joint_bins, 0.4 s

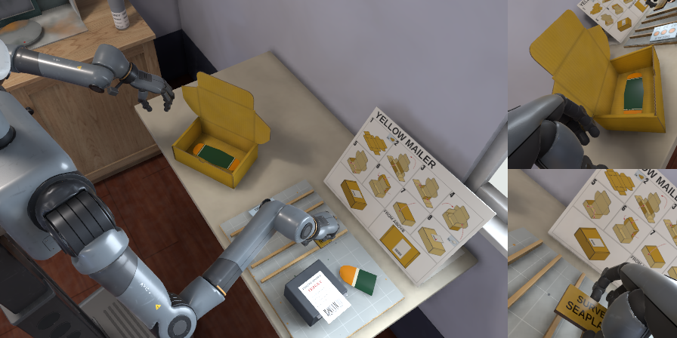R joints 0 37 0 100 25 -62 21, 552 -447 911, 1 0 -100, 98 -22 1, 21, tips 17 20 107, 26 72 109, 6 44 69, -13 40 61. L joints 20 77 -40 132 50 -49 28, 493 188 1004, 1 0 -100, -82 57 -1, 36, tips 16 -20 123, 26 -73 124, 6 -73 124, -15 -73 121. Torso joints 756. Base. Camera 21 -731 2019, 41 42 -81, 71 -70 0

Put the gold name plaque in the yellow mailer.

133 139 140 150 141 99 131 17 128 128 128 128 128 128 128 128 126 128 129 127 128 128 128 128 128 128 128 96 128 128 128 128 128 128 128 128 128 128 128 128 128 128 128 128
